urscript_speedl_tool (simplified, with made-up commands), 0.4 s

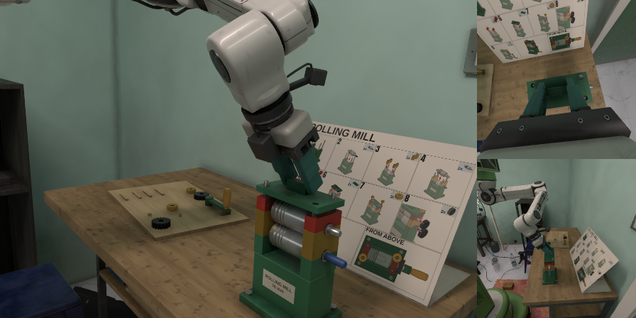R 104 165 591, 44 82 37, 64 0 -77, 40. Base. Camera 393, 1 23 97, 100 -4 0

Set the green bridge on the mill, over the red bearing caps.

speedl(in_tool([-0.012, -0.001, 0.019, 0.00, 0.00, 0.00]), a=5)
rq_move(120)
set_base([0.000, 0.000, 0.000])
